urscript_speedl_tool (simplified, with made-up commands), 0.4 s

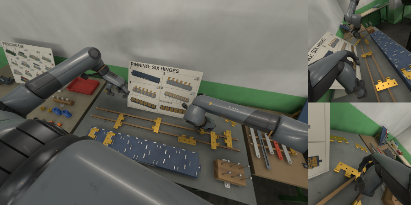R 264 623 276, 1 100 -5, 97 0 24, 5, tips 18 31 107, 25 62 109, 6 44 75, -13 40 67. L -190 497 405, -4 98 -21, -100 -2 8, 30, tips 17 -15 108, 27 -78 109, 6 -44 75, -13 -40 67. Base. Head 26 54. Camera 675, 0 81 59, 100 0 0

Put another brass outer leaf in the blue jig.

right: speedl(in_tool([0.000, 0.001, 0.007, 0.01, -0.02, 0.01]), a=5)
right: rq_move(241)
right: set_thumb([0.000, 0.000, 0.000])
right: set_index([0.000, 0.000, 0.000])
right: set_middle([0.000, 0.000, 0.000])
right: set_ring([0.000, 0.000, 0.000])
left: speedl(in_tool([0.000, 0.000, 0.000, 0.00, 0.00, 0.00]), a=5)
left: rq_move(175)
left: set_thumb([0.000, 0.000, 0.000])
left: set_index([0.000, 0.000, 0.000])
left: set_middle([0.000, 0.000, 0.000])
left: set_ring([0.000, 0.000, 0.000])
set_base([0.000, 0.000, 0.000])
set_head([0.00, 0.00])
